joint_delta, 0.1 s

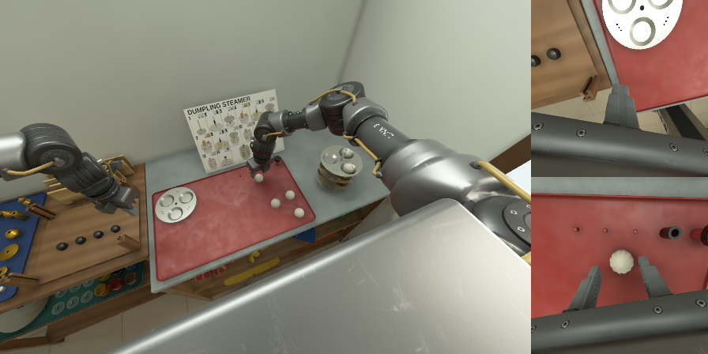R joints 79 20 -114 73 -51 -10 -51, 609 -191 62, 20 6 -98, 26 -97 0, 52. L joints 95 34 -115 99 -67 1 -55, 521 267 187, 0 0 -100, -50 -87 0, 0. Torso joints 859. Base. Head -22 54. Camera 118 -27 745, 54 -22 -81, -37 -93 0

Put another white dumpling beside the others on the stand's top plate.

R485493495476515503487500 L500500500500500500500501 B500500500 E500500
